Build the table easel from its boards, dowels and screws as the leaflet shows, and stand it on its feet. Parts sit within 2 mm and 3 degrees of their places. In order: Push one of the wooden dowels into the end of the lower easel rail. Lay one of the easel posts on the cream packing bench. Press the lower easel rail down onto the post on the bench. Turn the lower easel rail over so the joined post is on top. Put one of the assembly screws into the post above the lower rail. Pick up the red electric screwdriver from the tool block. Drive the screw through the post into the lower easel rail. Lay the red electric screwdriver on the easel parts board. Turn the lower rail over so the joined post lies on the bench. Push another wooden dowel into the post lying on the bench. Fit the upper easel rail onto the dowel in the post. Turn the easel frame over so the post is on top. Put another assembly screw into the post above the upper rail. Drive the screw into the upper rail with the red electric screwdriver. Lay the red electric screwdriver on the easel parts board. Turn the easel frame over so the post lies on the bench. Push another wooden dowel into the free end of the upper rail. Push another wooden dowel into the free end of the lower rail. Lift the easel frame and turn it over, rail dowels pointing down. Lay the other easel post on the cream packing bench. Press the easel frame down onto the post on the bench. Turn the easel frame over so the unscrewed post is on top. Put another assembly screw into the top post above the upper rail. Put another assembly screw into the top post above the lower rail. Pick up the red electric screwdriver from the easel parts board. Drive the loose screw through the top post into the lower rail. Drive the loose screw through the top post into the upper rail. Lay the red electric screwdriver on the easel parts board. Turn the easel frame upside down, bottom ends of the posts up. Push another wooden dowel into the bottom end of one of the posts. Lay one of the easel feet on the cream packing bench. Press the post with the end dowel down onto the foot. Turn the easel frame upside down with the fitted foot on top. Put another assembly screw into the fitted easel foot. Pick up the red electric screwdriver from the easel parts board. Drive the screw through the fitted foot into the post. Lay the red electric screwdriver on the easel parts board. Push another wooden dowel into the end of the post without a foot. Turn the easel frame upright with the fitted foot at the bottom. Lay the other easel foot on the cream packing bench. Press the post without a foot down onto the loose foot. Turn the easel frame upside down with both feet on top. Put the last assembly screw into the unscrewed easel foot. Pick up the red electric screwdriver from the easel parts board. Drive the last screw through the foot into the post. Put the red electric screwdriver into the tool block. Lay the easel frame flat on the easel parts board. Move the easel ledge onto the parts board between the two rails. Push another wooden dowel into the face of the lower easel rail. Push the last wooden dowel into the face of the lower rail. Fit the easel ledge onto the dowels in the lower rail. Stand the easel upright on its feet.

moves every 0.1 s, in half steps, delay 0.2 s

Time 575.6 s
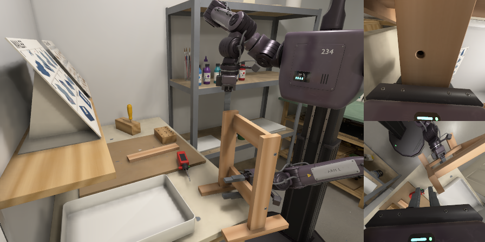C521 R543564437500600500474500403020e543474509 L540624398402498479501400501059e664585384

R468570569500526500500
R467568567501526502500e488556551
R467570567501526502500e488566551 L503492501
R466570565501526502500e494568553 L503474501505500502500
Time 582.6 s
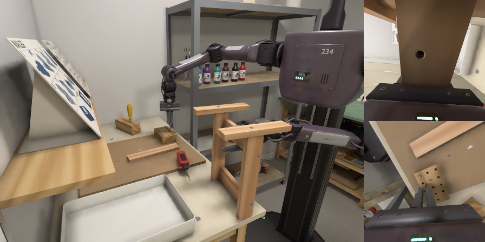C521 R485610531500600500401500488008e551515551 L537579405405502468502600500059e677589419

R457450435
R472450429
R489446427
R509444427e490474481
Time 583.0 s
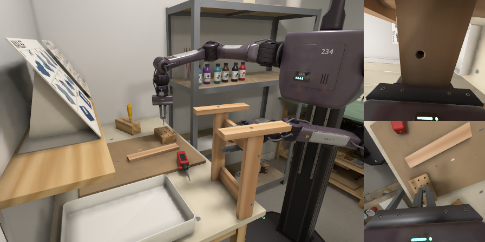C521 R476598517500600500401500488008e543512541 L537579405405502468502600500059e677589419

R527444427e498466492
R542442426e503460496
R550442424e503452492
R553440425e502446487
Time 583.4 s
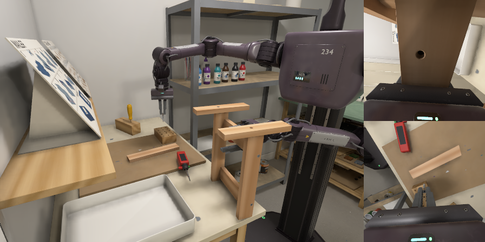C521 R481586500499600501401499488008e543505539 L537579405405502468502600500059e677589420

R554440426e502444483
R554442426e502446478
R554442426e501448472
R554440426e501448468
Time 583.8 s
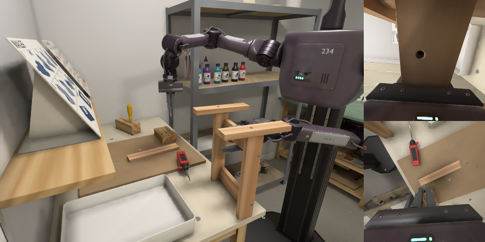C521 R493573484499600500401499488008e544494536 L537579405405502468502600500059e677589420

R553440425e501450463
R553440425e502452461
R553440425e504450455
R553440425e506450452
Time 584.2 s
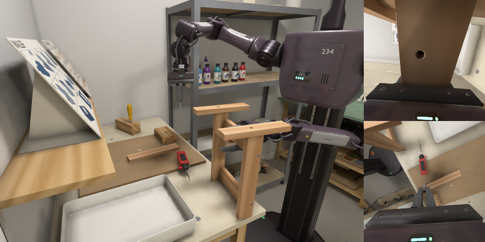C521 R505560468499600501401500488008e544483529 L537579405405502468502600500059e677589420

R553442425e512446449
R553442425e520442444
R553440425e527438440
R551440426e527448440
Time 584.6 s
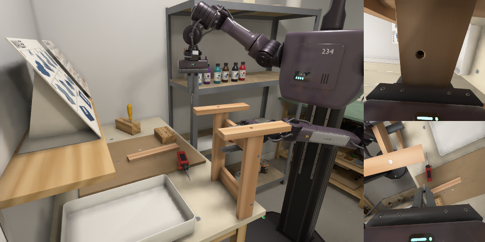C521 R517547451499600501401500488008e548470518 L537579405405502468502600500059e677589420

R551442426e529452439
R551446426e533456438
R550452424e530464437
R549464420e530472432
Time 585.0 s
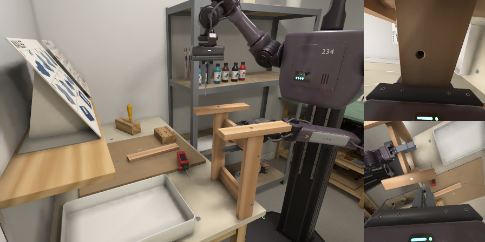C521 R529534434500600501401500488008e555459505 L537579405405502467502600500059e677589420

R547478417e530478428
R547494412e522490425
R546506411e512504424
R543516410e509514418
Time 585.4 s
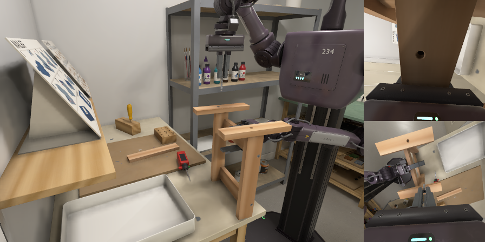C521 R539529415500600501401500488008e561454489 L537579405405502467502600500059e677589420

R540524409e510520416
R538528412e514524418
R533530422e516526426
R526530441e511524444
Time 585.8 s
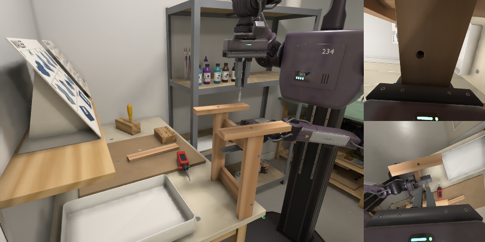C521 R549534395500600501401500488008e565458470 L537579405405502467502600500059e677589420

R516530462
R508524485
R502514499
hold
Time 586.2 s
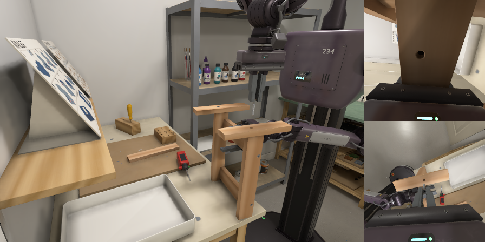C521 R553540385500600501401500488008e566462461 L537579405405502467502600500059e677589420

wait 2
R499500503
hold
R500502504
R500506504498500501500
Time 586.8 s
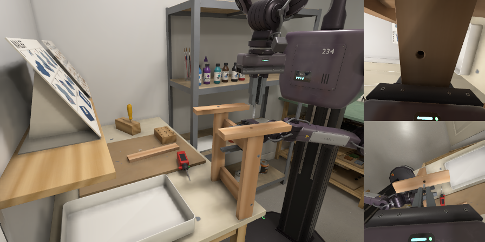C521 R553541385500600501401500488008e566462461 L537579405405502467502600500059e677589420

R500514504
R498522505501500502500
R498528505
R500528504501500502500
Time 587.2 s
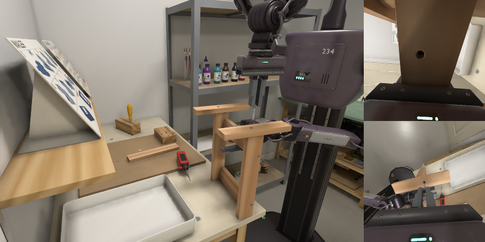C521 R553543385499600500401499488008e564463461 L537579405405502467502600500059e677589420

R500522504499500503500
R500518504
R500516504
R499516503
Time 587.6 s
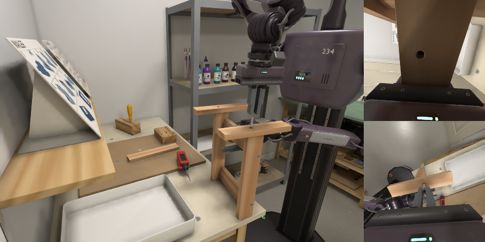C521 R553549385498600501401498488008e562466461 L537579405405502467502600500059e677589420

R499516503
R500512504
R500506504
hold
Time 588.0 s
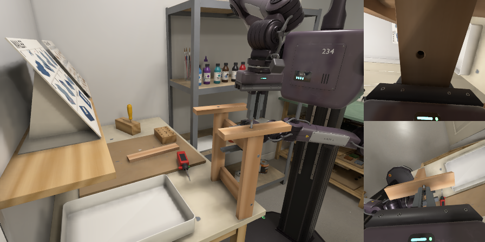C521 R553553385498600501401498488008e561467460 L537579405405502467502600500059e677589420

hold
R499500503500500500514
hold
hold
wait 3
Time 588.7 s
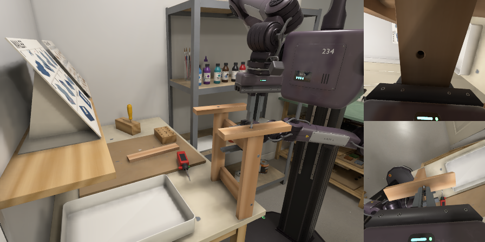C521 R553553385498600501401498488018e561467460 L537579405405502467502600500059e677589420

R500494504
R500488504
R497476506500498500500
R489462510497494499500
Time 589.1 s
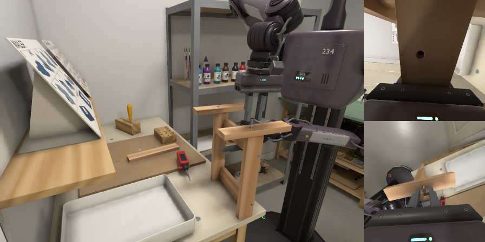C521 R553552385498600501401498488022e561467460 L537579405405502467502600500059e677589420

R477452521494484501540e504474534
R460450535490470503540e498468556
R443452546486458503540e486472573
R429454553483450502540
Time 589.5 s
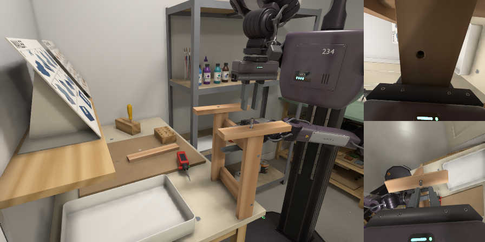C521 R548543389497600496403496475022e562461468 L537579405405502467502600500059e677589420

R425460560481446503533
R426466561480446504500e460512591
R431476561480446506500e450534590
R434492564482446509500e455540587
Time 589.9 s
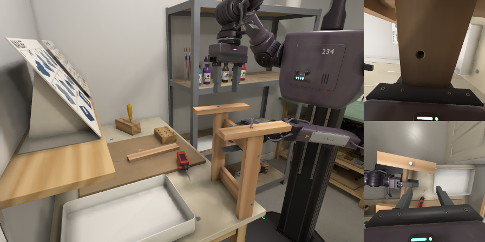C521 R532534401499598481421488440066e555459489 L537579405405502467502600500059e677589420

R441510565481446512500e461548588
R449526567481446515500e462560592
R456544571480446517500e466572595
R460554571478448518500e478576595
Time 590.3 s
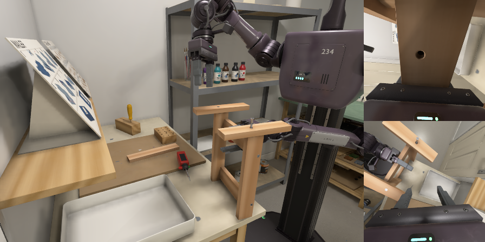C521 R518536415502594467452472417066e545470509 L537579405405502467502600500059e677589420

R463562571479448520500e487582591
R463564571478450523500e496586583
R463564571478450523500e506582576
R463562571479452525500e514572565
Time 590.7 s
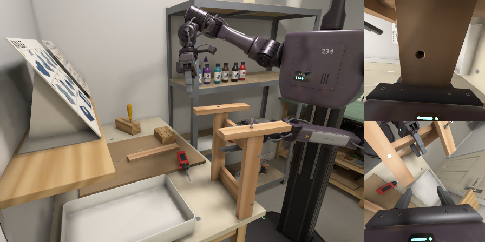C521 R509549430505588452493453412066e542489530 L537579405405502467502600500059e677589420

R463560571478454527500e520566560
R465562570477454530500e522564551
R463562571476456531500
R463562571476456533500
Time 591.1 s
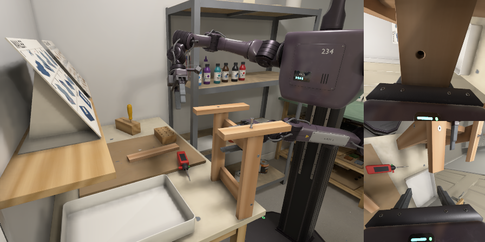C521 R500563446507580440533441426066e546504544 L537579405405502467502600500059e677589420

R468562569476458535500
R474566563476460535500
R484572556477460537500
R495576546475462538500
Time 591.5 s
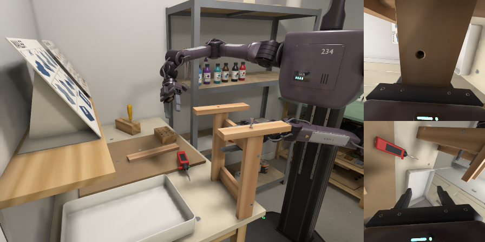C521 R492577461510569428567442454066e551512550 L537579405405502467502600500059e677589420

R507582535474466541500
R518588526475468543500e497524499
R528592519475470543500e494526492
R534594514473470543500
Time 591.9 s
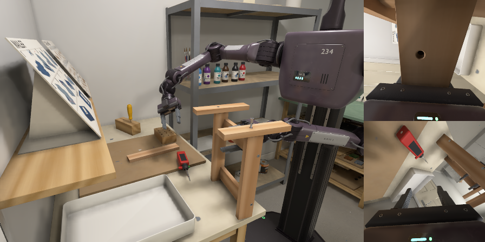C521 R493596469512557419591461486066e551516551 L537579405405502468502600500059e677589420

R534586509474472541500
R534580509477476537500
R528562506482482530500
R520538503487488518500
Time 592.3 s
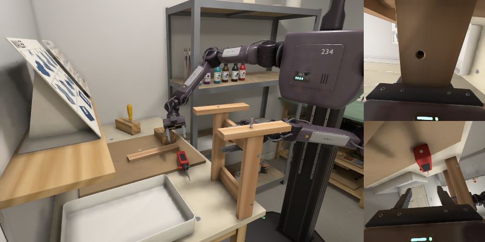C521 R499615472515545412599490511066e547524545 L537579405405502468502600500059e677589420

R512518501492494511500
R505508502497498504500
hold
hold
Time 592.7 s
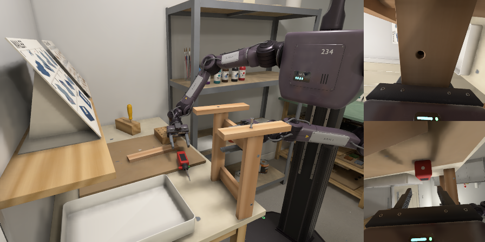C521 R502621473516541410598500518066e546531542 L537579405405502468502600500059e677589420

R502498499
R503502496
R503508494
R504518486
R506530477
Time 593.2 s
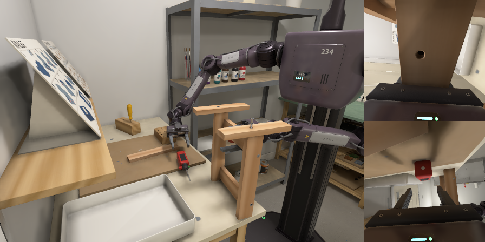C521 R502622472516541410598500518066e546531541 L537579405405502468502600500059e677589420

R507540469
R508542469
R507540471
R506534477
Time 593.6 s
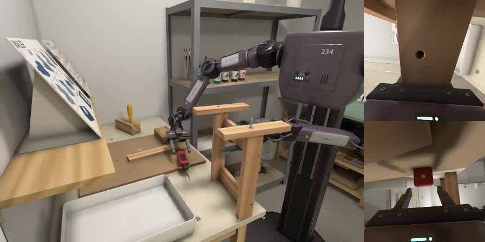C521 R503629467517541410598500518066e545539536 L537579405405502468502600500059e677589420

R505524484
R503514489
R502508495
hold
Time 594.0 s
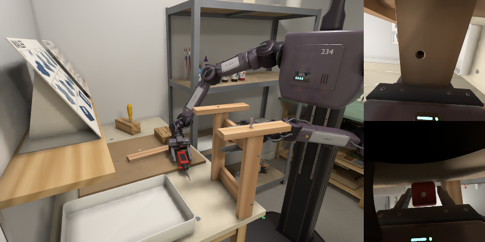C521 R504636462517541410598500518066e545544532 L537579405405502468502600500059e677589420

hold
R501498502500500500460
R501498502500500500460
R502498499500500500460
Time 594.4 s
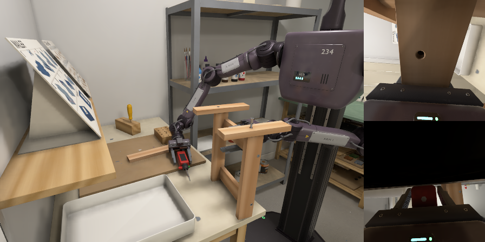C521 R504637462516541410598500518066e545545531 L537579405405502468502600500059e677589420

hold
R503498501501500502460
R503500501501500502460
R500498500500500500490
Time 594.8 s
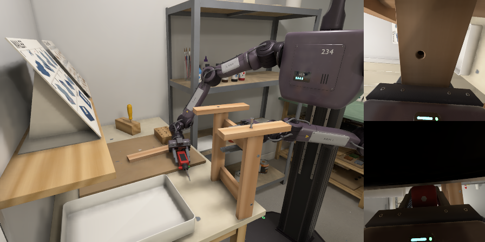C521 R504637462516541410598500518042e545544532 L537579405405502468502600500059e677589420

R500498500500500500490
R500498500500500500490
hold
hold
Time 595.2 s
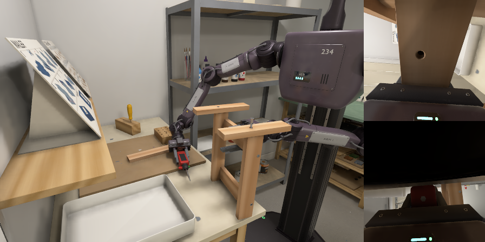C521 R504637462516541410598500518042e545544531 L537579405405502468502600500059e677589420

hold
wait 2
R500492500
R500480500
R502462499
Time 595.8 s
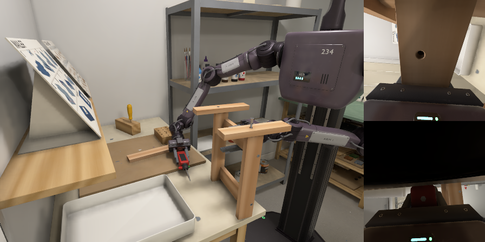C521 R504637462516541410598500518042e545544532 L537579405405502468502600500059e677589420

R504448500
R500432500501502497500
R498420496504504491500
R495412491510508484500
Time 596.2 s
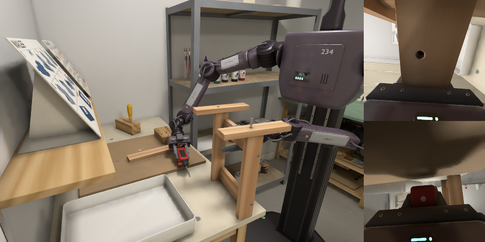C521 R504628462516542410598500517042e544533537 L537579405405502468502600500059e677589420

R493406486514510479500
R491400482517512473500
R492396480520516469500
R492394481523516466500
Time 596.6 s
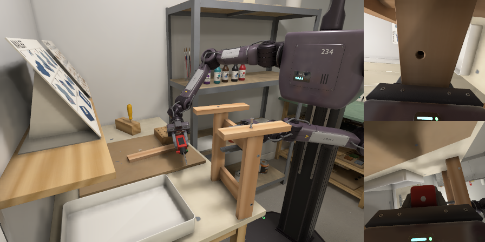C521 R503609459515548413598486510042e548519547 L537579405405502467502600500059e677589420

R491394482523516466500
R488394481522516468500
R490394481522518468500
R491394478522518468500
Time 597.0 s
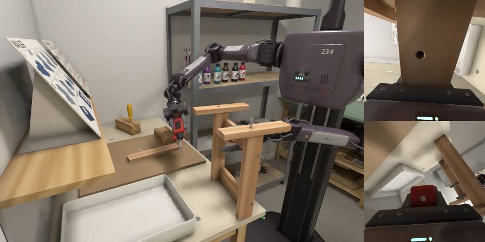C521 R501587456518558421592462492042e551514550 L537579405405502467502600500059e677589420

R491394478522518468500
R498398474522520468500
R509402470523522470500
R522410464524522472500
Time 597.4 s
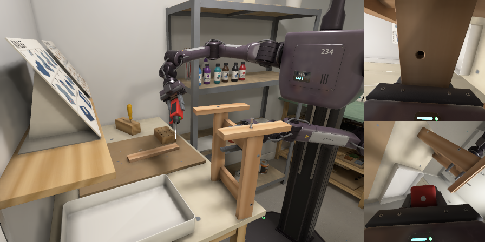C521 R499564451522567429578444472042e546509545 L537579405405502467502600500059e677589420

R534416457525524474500
R547424453525524474500
R559430449524524476500e486460464
R567434447524526476500e491446462
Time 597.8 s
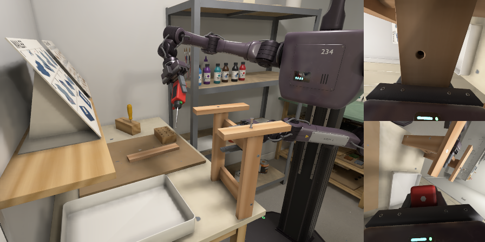C521 R505546443525575438559438448042e542501537 L537579405405502467502600500059e677589420

R570436448525526475500e497436459
R570438448526526477500e502428452
R569438446525526478500e509424448
R569436446526526480500e513426443
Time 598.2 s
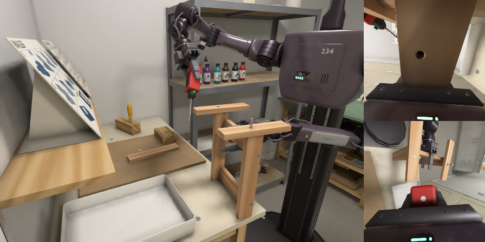C521 R519532432528581449535442427042e542488528 L537579405405502467502600500059e677589420

R568436449526528480500e517428437
R567438447526528482500e524430433
R566440445526528482500e529432426
R562446438527530483500e535436416
